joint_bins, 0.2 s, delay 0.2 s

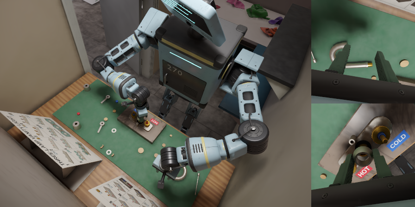R joints 70 33 -79 123 63 -98 122, 325 -103 110, 0 0 -100, -60 -80 0, 37. L joints 110 30 -118 85 99 -67 -125, 522 186 143, 0 0 -100, 4 -100 0, 50. Torso joints 498. Base. Camera 785 244 1058, -51 -29 -81, -57 82 7

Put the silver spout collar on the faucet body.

128 128 128 128 128 128 128 73 128 128 128 128 128 128 128 115 128 128 128 128
